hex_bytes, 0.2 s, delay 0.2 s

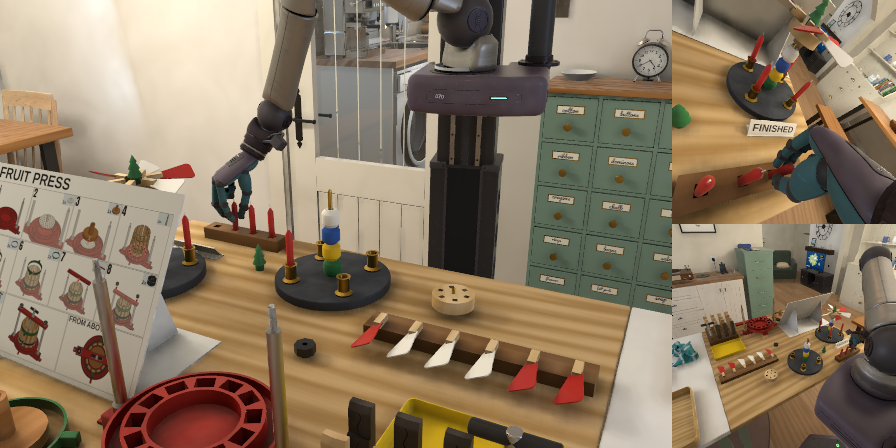R -238 474 1292, 0 100 0, -91 0 -40, 7, tips 15 34 125, 24 55 126, 7 57 126, -10 40 66, -21 39 59. Base. Camera 537, -1 36 93, 100 3 0

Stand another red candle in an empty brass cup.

800800800800800800FFF80B89A7CA7F37B67DC7FC7CC7DE8007FF7DD80B8007DC800800800
